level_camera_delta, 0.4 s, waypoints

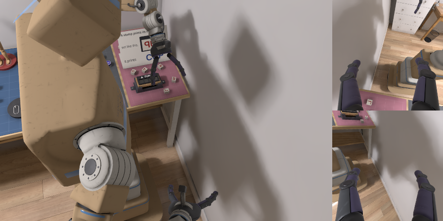R 138 832 237, 34 64 69, 94 -27 -21, 126, tips 0 -74 146, 0 74 147. L 61 808 700, 31 62 -72, -87 -13 -48, 126, tips 0 75 146, 0 -74 147. Base. Camera 1090, 5 83 55, 100 -6 0

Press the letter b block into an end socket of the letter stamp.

R499500500500500500500 L499500500500500500500 B506505480
